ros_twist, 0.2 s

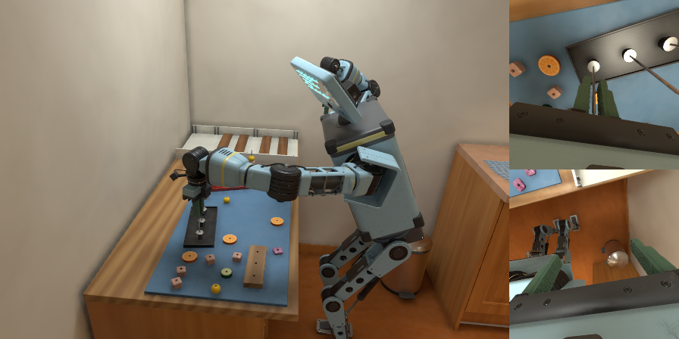R 157 -396 1195, 0 0 -100, 1 -100 0, 110. L 630 330 1012, 0 -1 -100, -38 -93 0, 12. Base. Camera 338 1461 1761, 8 -89 -45, -99 -10 2

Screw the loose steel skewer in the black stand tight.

right_twist: {linear: {x: 0.000, y: 0.000, z: 0.000}, angular: {x: 0.00, y: 0.00, z: 0.00}}
right_gripper: {position: 0.110}
left_twist: {linear: {x: 0.000, y: 0.000, z: 0.000}, angular: {x: -0.01, y: 0.02, z: 2.04}}
left_gripper: {position: 0.012}
cmd_vel: {linear: {x: 0.000, y: 0.000}, angular: {z: 0.00}}
